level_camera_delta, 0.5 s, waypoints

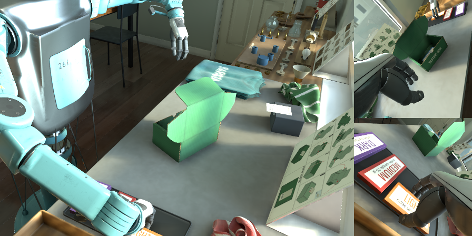R -46 668 474, 0 100 0, 42 0 91, 51, tips 15 13 124, 21 79 125, 4 79 125. L 36 464 1150, -1 100 0, -47 0 88, 26, tips 15 -26 124, 21 -67 125, 4 -68 125. Base. Camera 688, 4 55 83, 100 -8 0

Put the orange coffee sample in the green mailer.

R499445510499506500485t500508499i500495499m500496499 L500500500500500500501t500500500i500500500m500499500 B500500500
